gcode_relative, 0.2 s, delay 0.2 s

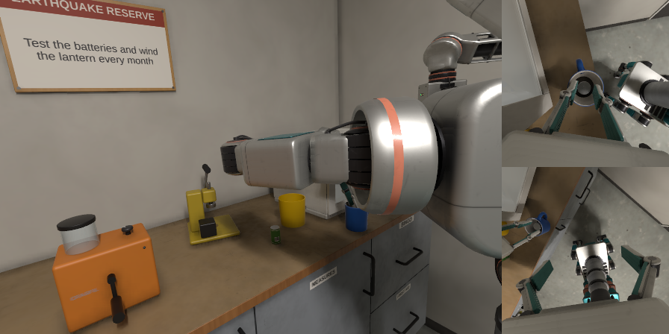R 419 10 319, 0 0 -100, 0 -100 0, 144. L 500 229 104, 13 -37 -92, -94 -35 0, 36. Camera -413 406 440, 96 22 -19, 20 -98 -8

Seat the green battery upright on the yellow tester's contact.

T2 G91 G1 X-2.4 Y22.4 Z22.3 A5.3 B1.7 C-1.9 S36.5
